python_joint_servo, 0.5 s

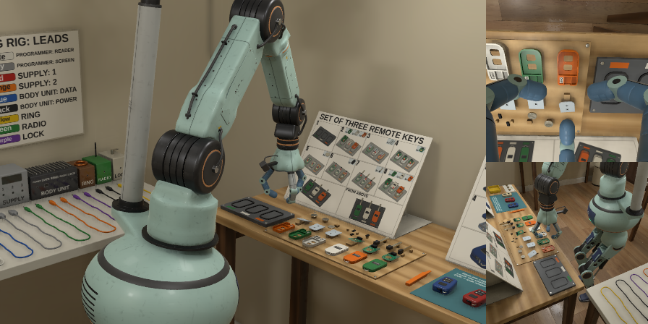R joints -36 31 109 -7 35 -37, 367 284 93, 0 0 -100, 18 98 0, 47, tips 0 -32 133, 27 16 132, -27 16 132. Torso joints 287. Base. Camera -509 -1327 770, 40 87 -30, 91 -41 2
arm.servo_j([-0.636, 0.534, 1.903, -0.129, 0.603, -0.652])
arm.gripper.move(0.047)
arm.move_thumb(0.000, -0.032, 0.133)
arm.move_index(0.027, 0.016, 0.132)
arm.move_middle(-0.027, 0.016, 0.132)
torso.move(0.287)
base.move(0.000, 0.000, 0.000)

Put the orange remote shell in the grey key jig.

arm.servo_j([-0.630, 0.631, 1.883, -0.143, 0.527, -0.614])
arm.move_thumb(0.000, -0.031, 0.132)
arm.move_index(0.028, 0.016, 0.132)
arm.move_middle(-0.028, 0.016, 0.132)
